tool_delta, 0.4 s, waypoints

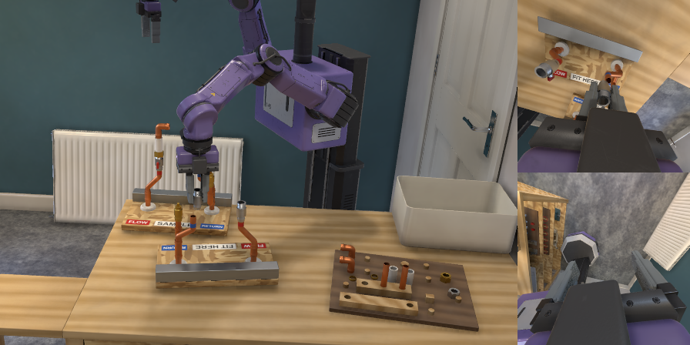R -356 456 2159, 0 100 0, -46 0 89, 94. L -118 660 1331, 0 100 0, -97 0 -22, 23. Base. Camera 878, 2 41 91, 100 -4 0

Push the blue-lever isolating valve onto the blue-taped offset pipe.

R500500500 L500510517499498500477 B500500500
